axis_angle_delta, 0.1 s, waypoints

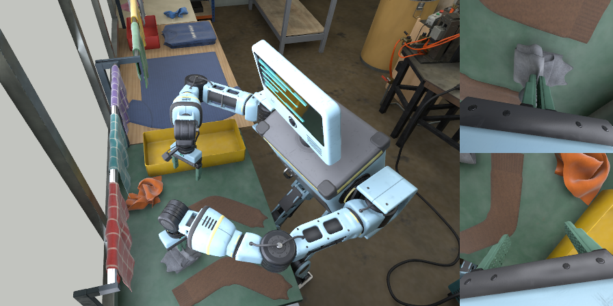R 431 -288 145, 9 3 -100, 40 -91 0, 98. L 584 -55 84, -1 0 -100, 100 6 -1, 4. Base. Camera 714 411 1086, -38 -55 -75, -83 55 2

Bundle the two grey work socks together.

right position: -0.1 0.0 0.0
left position: 2.2 -0.3 -1.0; rotation: -0.01 -0.34 0.94 0.4; gripper: 0.2
base: 0.0 0.0 0.0
